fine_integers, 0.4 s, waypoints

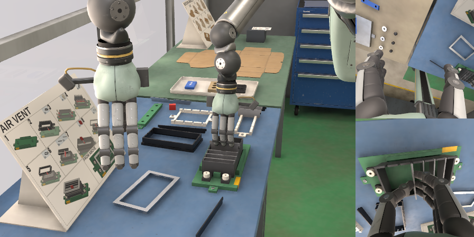R 396 -170 78, -1 15 -99, 1 99 15, 0, tips 0 -10 145, 23 6 147, 0 7 146, -23 7 146. L 479 391 325, -1 1 -100, 34 -94 -1, 126, tips 0 76 145, 23 -74 147, 0 -74 147, -23 -74 147. Base. Camera 166 1087 679, 26 -88 -38, -96 -28 -2
39649,-16985,7817,-161,-31217,-2383,0,0,-952,14463,2303,629,14689,0,725,14626,-2303,728,14648,47872,39121,32513,-30881,-5365,80,12610,0,7573,14487,2303,-7406,14654,0,-7406,14654,-2303,-7407,14654,0,0,0

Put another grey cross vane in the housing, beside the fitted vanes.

39658,-17010,6823,-149,-31226,-2393,17,0,-139,14133,2303,84,14493,0,436,14511,-2303,274,14476,47860,39133,32510,-30888,-5366,84,12610,0,7573,14487,2303,-7406,14654,0,-7406,14654,-2303,-7407,14654,-14,13,2
